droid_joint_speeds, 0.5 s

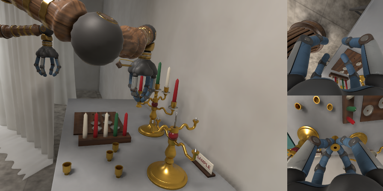R joints 64 63 -85 104 65 -101 21, 648 -371 262, 0 0 -100, 97 26 0, 12, tips 0 -16 178, 16 0 178, 0 16 178, -16 0 178. L joints 84 66 -100 132 66 -98 -83, 471 360 259, 0 0 -100, 66 75 0, 59, tips 0 40 179, 39 0 179, 0 -39 179, -39 0 179. Torso joints 466. Camera 93 -936 468, 69 68 -24, 71 -69 11

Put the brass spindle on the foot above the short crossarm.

[0.28, 0.20, 0.05, -0.10, 0.20, 0.03, -0.36, 1.00, 0.000, 0.000, 0.000, 0.000, 0.000, 0.000, 0.000, 0.000, 0.000, 0.001, 0.003, 0.000, 0.00, 0.00, 0.00, 0.00, 0.00, 0.00, 0.00, 0.70, 0.000, 0.000, 0.000, 0.000, 0.000, 0.000, 0.000, 0.000, 0.000, 0.000, 0.000, 0.000, -0.002]
